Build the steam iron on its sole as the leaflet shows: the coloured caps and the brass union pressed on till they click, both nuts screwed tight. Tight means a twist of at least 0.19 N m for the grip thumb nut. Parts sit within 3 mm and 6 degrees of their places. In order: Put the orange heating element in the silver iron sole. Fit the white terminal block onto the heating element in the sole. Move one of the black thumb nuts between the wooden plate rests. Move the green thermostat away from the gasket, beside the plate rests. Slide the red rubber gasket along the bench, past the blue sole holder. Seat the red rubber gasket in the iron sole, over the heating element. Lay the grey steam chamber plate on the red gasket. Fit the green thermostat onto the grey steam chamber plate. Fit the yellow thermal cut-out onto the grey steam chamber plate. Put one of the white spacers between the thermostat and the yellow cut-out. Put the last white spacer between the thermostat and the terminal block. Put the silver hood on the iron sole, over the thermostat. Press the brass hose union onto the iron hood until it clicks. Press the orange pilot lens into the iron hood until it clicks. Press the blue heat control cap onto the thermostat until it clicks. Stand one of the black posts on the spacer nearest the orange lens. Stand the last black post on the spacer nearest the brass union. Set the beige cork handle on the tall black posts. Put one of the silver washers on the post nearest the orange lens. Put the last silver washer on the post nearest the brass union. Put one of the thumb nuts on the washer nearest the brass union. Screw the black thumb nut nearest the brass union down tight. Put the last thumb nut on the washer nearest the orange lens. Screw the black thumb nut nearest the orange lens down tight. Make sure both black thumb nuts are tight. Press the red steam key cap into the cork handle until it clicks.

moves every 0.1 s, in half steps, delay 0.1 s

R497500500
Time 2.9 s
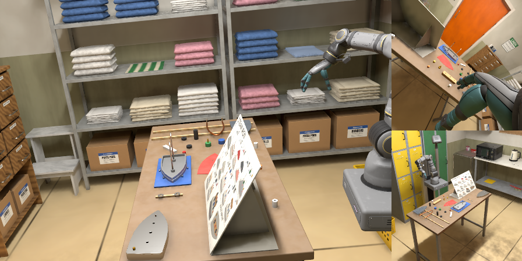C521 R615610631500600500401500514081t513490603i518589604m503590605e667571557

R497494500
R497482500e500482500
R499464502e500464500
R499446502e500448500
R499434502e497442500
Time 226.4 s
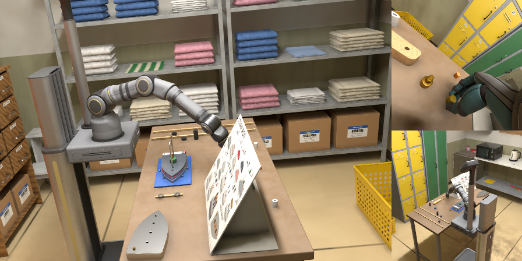C521 R533674601500600500597500475011t513524605i520549606m506547606e447594642

Rt501507498m500498499
Ri499498499m500497499
Rt500505499
hold
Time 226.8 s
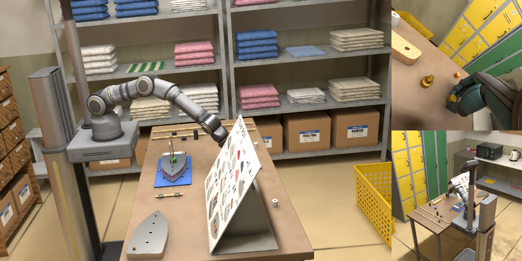C521 R533675601500600500597500475010t513526604i520550605m506547606e447594642

Rm499497499
hold
hold
R496474499
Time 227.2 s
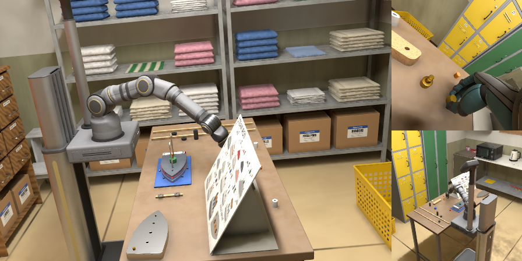C521 R533675601500600500597500475010t513526604i520550605m505547606e447594642

R487450497500498500500
R453440494500496500500
R414448490500492500500e440406481
R384458488500488500500
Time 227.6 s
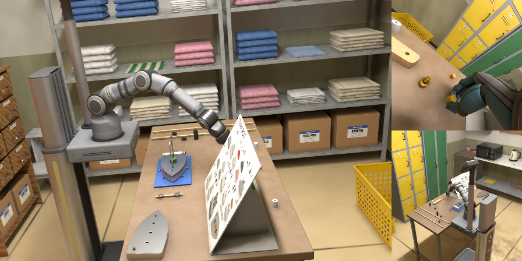C521 R531669601500600500597500476010t513526604i520550605m505547606e445589643

R369466488500486500500t500506499
R363470488500484500500i500497499
R360474488500484503500
R360474488500484503500m500497499e403436478
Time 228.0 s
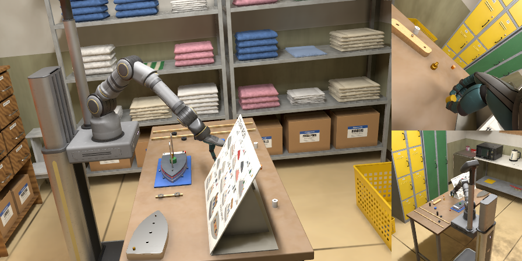C521 R512663599501600500598499482009t513526605i520550605m505547606e432573638

R360474488502484501500t499506498
R361474487502484501500
R361476487502484501500
R366476488502484501500
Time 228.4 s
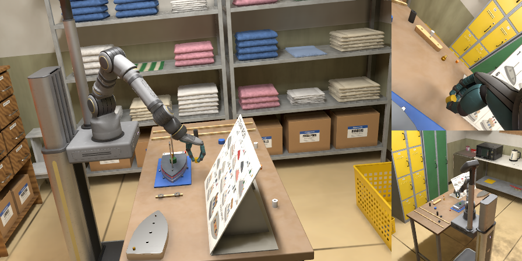C521 R489659597501600500600499491009t512526604i520549605m505547606e416563635

R374480487502486501500
R406494491502490501500
R437510494502492501500
R467516496
